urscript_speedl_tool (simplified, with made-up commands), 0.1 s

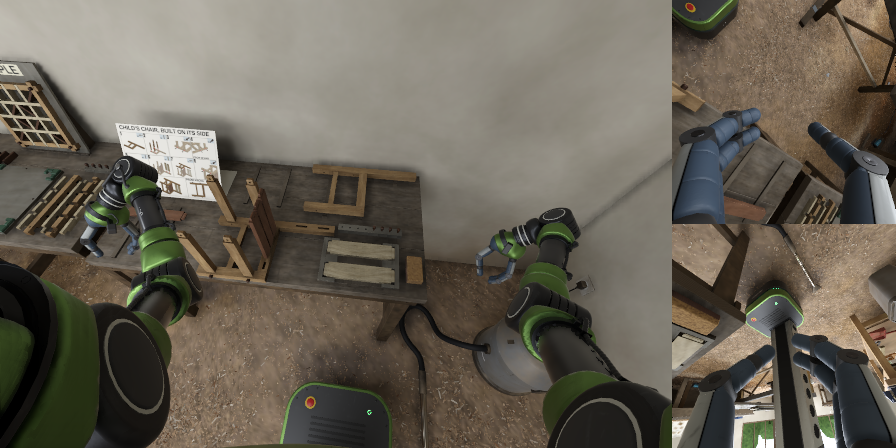R 468 806 367, -29 85 -43, 76 -6 -64, 18, tips 0 -18 146, 12 17 146, -12 17 146. L -615 685 388, -21 88 -42, -81 -40 -43, 52, tips 0 35 146, 12 -34 147, -12 -34 146. Base. Head 8 55. Camera 1770, 0 82 57, 100 0 0

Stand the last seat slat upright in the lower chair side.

right: speedl(in_tool([0.000, 0.000, 0.000, 0.00, 0.00, 0.00]), a=5)
right: rq_move(218)
right: set_thumb([0.000, 0.000, 0.000])
right: set_index([0.000, 0.000, 0.000])
right: set_middle([0.000, 0.000, 0.000])
left: speedl(in_tool([-0.015, 0.092, 0.124, 0.50, -0.10, -0.46]), a=5)
left: rq_move(151)
left: set_thumb([0.000, 0.000, 0.000])
left: set_index([0.000, 0.000, 0.000])
left: set_middle([0.000, 0.000, 0.000])
set_base([0.000, 0.000, 0.00])
set_head([0.00, 0.00])
